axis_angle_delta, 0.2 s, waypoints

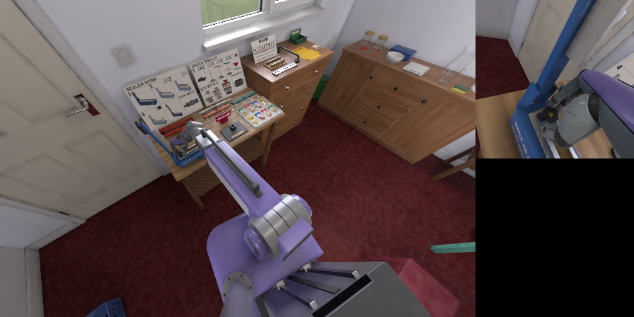R 636 216 88, -5 11 -99, 64 76 5, 23, tips 17 27 122, 24 64 123, 6 66 122, -8 31 78, -18 32 70. Base. Camera 20 141 831, 49 -23 -84, -43 -90 0

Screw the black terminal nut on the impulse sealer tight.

position: -0.1 0.2 0.0; rotation: 0.00 0.01 -1.00 34.8; gripper: 0.5; thumb: 0.1 2.0 -0.7; index: -0.2 -1.0 -0.2; middle: 0.0 -0.7 -0.3; ring: 0.0 -0.2 -0.7; little: 0.1 -0.1 -0.7
base: 0.0 -0.1 0.0
